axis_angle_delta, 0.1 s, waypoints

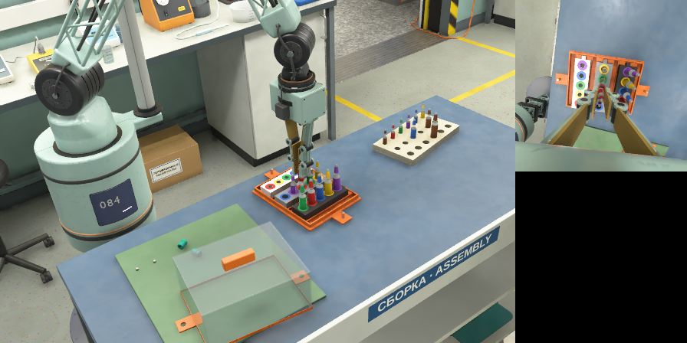R 490 418 100, 0 0 -100, 99 10 0, 15. Base. Camera 1498 -285 930, -72 41 -56, 54 83 -9

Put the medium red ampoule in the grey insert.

position: 0.0 0.0 -0.5; rotation: 0.60 -0.80 0.02 0.3; gripper: 1.2
base: 0.0 0.1 0.0
